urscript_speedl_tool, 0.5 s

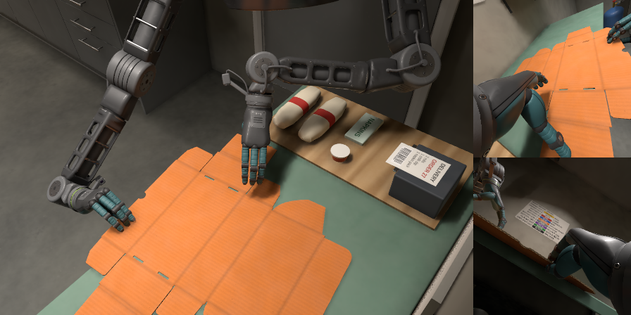R -319 778 529, 77 36 -53, 31 -93 -19, 0, tips 16 38 124, 21 51 125, 5 51 124, -13 50 122. L -33 741 667, -14 99 1, 4 0 100, 96, tips 15 30 112, 21 -124 113, 4 -124 114, -13 -124 110. Base. Camera 1608, -6 74 67, 100 8 0

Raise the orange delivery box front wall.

speedl(in_tool([0.020, -0.020, -0.046, 0.00, -0.03, 0.01]), a=5) # right
rq_move(255) # right
set_thumb([-0.002, -0.001, 0.001]) # right
set_index([0.000, 0.001, 0.002]) # right
set_middle([-0.001, 0.003, 0.001]) # right
set_ring([0.002, 0.001, 0.001]) # right
speedl(in_tool([0.000, -0.001, 0.000, 0.00, 0.00, 0.00]), a=5) # left
rq_move(0) # left
set_thumb([0.000, 0.000, 0.000]) # left
set_index([0.000, 0.000, 0.000]) # left
set_middle([0.000, 0.000, 0.000]) # left
set_ring([0.000, 0.000, 0.000]) # left
set_base([0.000, 0.000, 0.000])
